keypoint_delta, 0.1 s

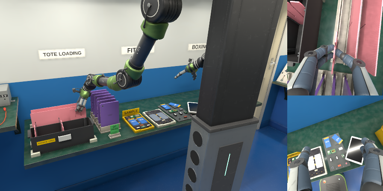R 323 424 1452, -20 76 62, 97 5 25, 126, tips 0 -75 146, 12 74 147, -12 74 147. L -411 594 1208, -36 89 -29, -50 7 86, 0, tips 0 7 145, 12 -9 146, -12 -8 146. Base. Camera 1542, 1 37 93, 100 -3 0

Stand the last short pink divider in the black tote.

R500500500500499499500500499 L505461491497500507495500506t500487494i500510495m500511495 B500500500
